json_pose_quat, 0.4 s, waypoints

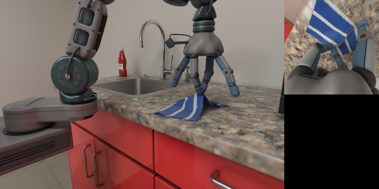R 452 -380 983, 0 0 -100, 100 0 0, 0, tips 0 -8 158, 102 0 154, 0 8 158, -99 0 155. Camera -50 -664 1096, 65 72 -23, 74 -68 -3
{"arm": {"position": [0.452, -0.380, 0.983], "rotation": [0.001, 0.707, 0.707, -0.001], "gripper": 0.000, "thumb": [0.000, -0.008, 0.158], "index": [0.102, 0.000, 0.154], "middle": [0.000, 0.008, 0.158], "ring": [-0.099, 0.000, 0.155]}}

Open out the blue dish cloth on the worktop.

{"arm": {"position": [0.452, -0.375, 0.987], "rotation": [-0.002, 0.708, 0.707, -0.001], "thumb": [0.000, 0.009, 0.148], "index": [0.100, 0.000, 0.155], "middle": [0.000, -0.017, 0.141], "ring": [-0.099, 0.000, 0.156]}}
